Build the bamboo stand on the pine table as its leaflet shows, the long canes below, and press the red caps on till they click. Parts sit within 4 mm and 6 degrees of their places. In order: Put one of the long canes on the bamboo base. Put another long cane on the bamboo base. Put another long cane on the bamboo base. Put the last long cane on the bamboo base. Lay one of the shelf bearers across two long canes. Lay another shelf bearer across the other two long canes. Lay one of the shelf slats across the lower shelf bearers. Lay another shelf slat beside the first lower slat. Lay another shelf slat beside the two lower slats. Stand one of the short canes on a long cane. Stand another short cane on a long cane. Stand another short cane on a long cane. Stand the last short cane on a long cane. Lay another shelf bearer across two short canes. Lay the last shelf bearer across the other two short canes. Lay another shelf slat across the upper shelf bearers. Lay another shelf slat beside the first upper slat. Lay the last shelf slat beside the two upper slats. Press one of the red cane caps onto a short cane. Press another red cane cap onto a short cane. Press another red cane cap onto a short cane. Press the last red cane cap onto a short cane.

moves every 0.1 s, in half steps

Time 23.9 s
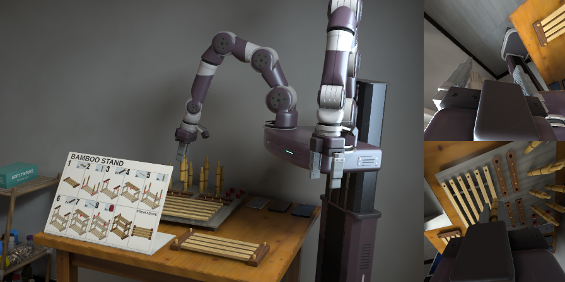C511 R472627763480598510540499592019e511508748 L580598594501600500466501594094e591480627

R523510389498466499500
R524510390498468499500
R524510390498468499500
R522510391498466499500
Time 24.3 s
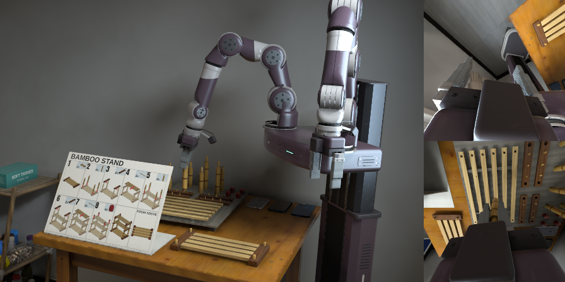C511 R475629739479598505517499599019e515509734 L580598594501600500466501594094e591480627

R522510391498466499500
R524510391496466499500
R524508391496466499500
R524510391498468499500
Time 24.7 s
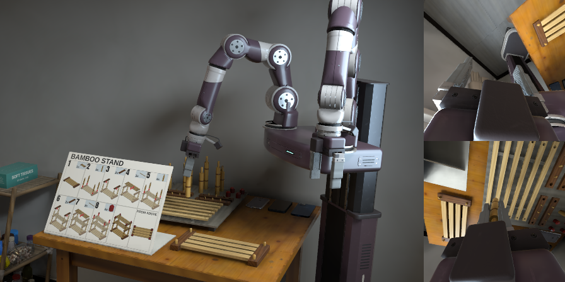C511 R479630719479598500495499600019e518510722 L580598594500600500466501594094e591480627

R524510391498468499500
R523510393498466499500
R523512400496468499500
R519516409496472499500
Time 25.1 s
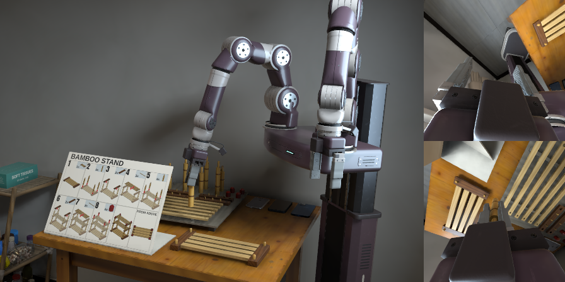C511 R483633693480598495469499595019e520513709 L580598594500600500466501594094e591480627

R514528439498480499500
R510538467
R505526487497496501500
R503508499
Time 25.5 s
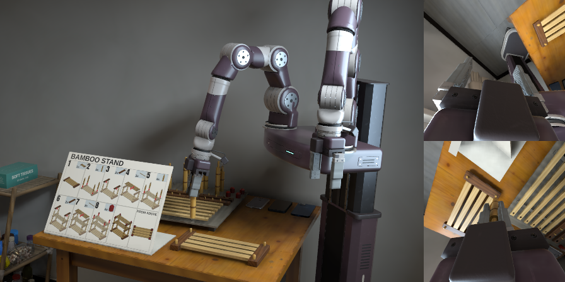C511 R485639684481598492460500592019e519518703 L580598594500600500466500594094e591480627

hold
hold
hold
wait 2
R499500504 L501498503
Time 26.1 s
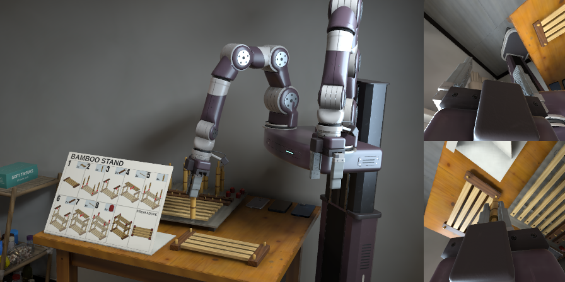C511 R485639684481598492460500592019e519519703 L580598594500600500466500594094e591480627

hold
hold
hold
R497518501
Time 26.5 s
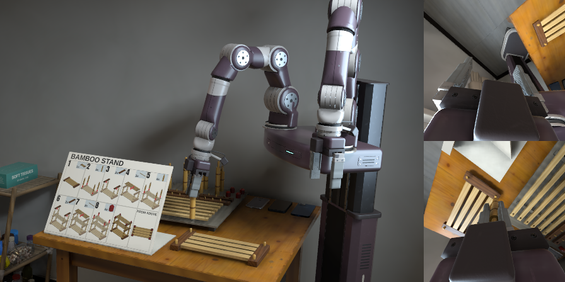C511 R485639684481598492460500592019e519519703 L580598594500600500466500594094e591480627

R494538500
R496542500
R499534502
R501524503
